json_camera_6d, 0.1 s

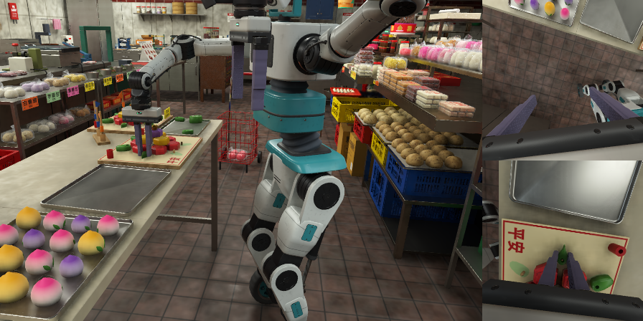R -352 -29 1354, -2 94 34, -99 -6 11, 22. L 12 -136 810, -3 94 34, -30 -33 90, 128. Base. Camera 467, 2 -94 -34
{"right": {"position": [-0.352, -0.029, 1.354], "rotation": [-0.125, 0.333, -0.935, -0.992, -0.061, 0.111], "gripper": 0.022}, "left": {"position": [0.012, -0.136, 0.810], "rotation": [-0.954, 0.078, -0.290, -0.300, -0.327, 0.896], "gripper": 0.128}, "base": [0.000, 0.000, 0.000]}

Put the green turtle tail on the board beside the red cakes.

{"right": {"position": [-0.352, -0.029, 1.353], "rotation": [-0.125, 0.332, -0.935, -0.992, -0.062, 0.110], "gripper": 0.021}, "left": {"position": [0.012, -0.136, 0.810], "rotation": [-0.954, 0.078, -0.290, -0.300, -0.327, 0.896], "gripper": 0.128}, "base": [0.000, 0.000, 0.000]}
